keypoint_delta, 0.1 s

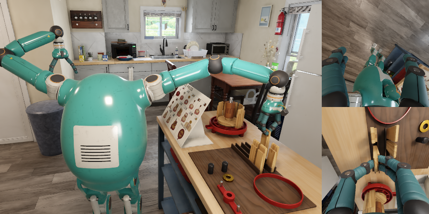R 479 429 825, 0 100 0, -98 0 -20, 4, tips 0 -9 145, 12 11 146, -12 12 146. L -591 267 1255, 0 100 0, 76 0 65, 126, tips 0 75 145, 12 -74 147, -12 -74 147. Base. Camera 605, 0 36 93, 100 -1 0

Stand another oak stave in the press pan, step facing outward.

R486490538496500498504500502t500527483i500478489m500479490 L500500500
